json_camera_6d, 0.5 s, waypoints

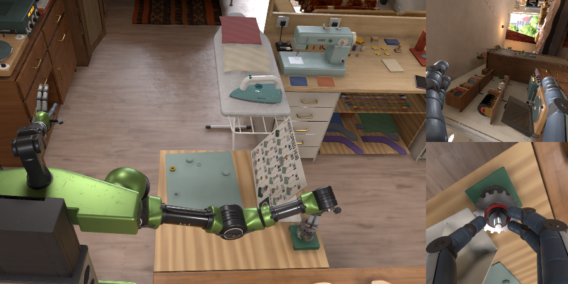R 402 320 1562, -8 73 68, -34 62 -71, 29, tips 0 -24 146, 12 22 147, -12 22 147. L -699 -191 1637, 5 -90 43, -6 43 90, 126, tips 0 75 145, 12 -74 147, -12 -74 147. Base. Camera 2203, 7 -70 -71
{"right": {"position": [0.402, 0.320, 1.562], "rotation": [0.936, 0.290, -0.200, -0.342, 0.616, -0.710], "gripper": 0.029, "thumb": [0.000, -0.024, 0.146], "index": [0.012, 0.022, 0.147], "middle": [-0.012, 0.022, 0.147]}, "left": {"position": [-0.699, -0.191, 1.637], "rotation": [0.997, 0.066, 0.030, -0.056, 0.431, 0.900], "gripper": 0.126, "thumb": [0.000, 0.075, 0.145], "index": [0.012, -0.074, 0.147], "middle": [-0.012, -0.074, 0.147]}, "base": [0.000, 0.000, 0.000]}

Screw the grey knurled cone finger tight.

{"right": {"position": [0.402, 0.319, 1.562], "rotation": [0.984, 0.163, -0.072, -0.163, 0.662, -0.732], "gripper": 0.028, "thumb": [0.000, -0.023, 0.146], "index": [0.012, 0.021, 0.147], "middle": [-0.012, 0.023, 0.146]}, "left": {"position": [-0.699, -0.191, 1.637], "rotation": [0.997, 0.065, 0.029, -0.054, 0.432, 0.900], "gripper": 0.126, "thumb": [0.000, 0.075, 0.145], "index": [0.012, -0.074, 0.147], "middle": [-0.012, -0.074, 0.147]}, "base": [0.000, 0.000, 0.000]}
